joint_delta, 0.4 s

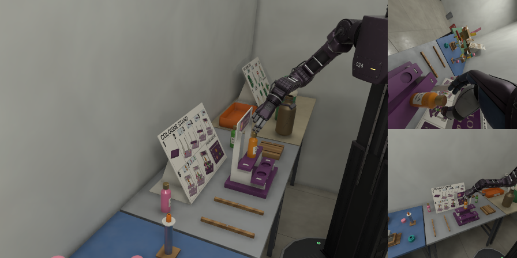R joints 3 42 -28 120 17 -59 -7, 431 -183 249, 29 -30 -91, 73 69 0, 34, tips 12 16 105, 20 63 106, 6 62 105, -9 34 53, -19 34 48. Torso joints 909. Base. Camera 1143 901 816, -33 -84 -42, -94 35 4

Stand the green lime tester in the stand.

R312520608601363497634508t500496500i500504500m500504501r500500502l500500501 B500500500
